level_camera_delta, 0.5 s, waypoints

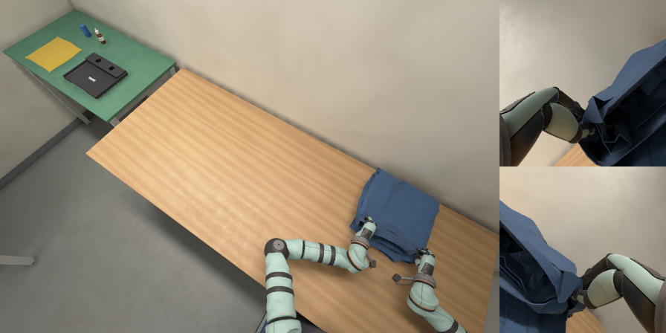R 688 944 78, 36 74 57, 40 -67 63, 0, tips 12 30 104, 18 39 104, 3 41 106. L 505 943 193, 36 74 57, -40 67 -62, 1, tips 13 -28 104, 18 -42 106, 3 -42 107. Base. Camera 1048, 1 90 43, 100 -1 0

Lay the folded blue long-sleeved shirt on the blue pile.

R497523494502500498500t506537479i496476484m501485490 L496524493501500499499t505462478i496527483m502516489 B500500500
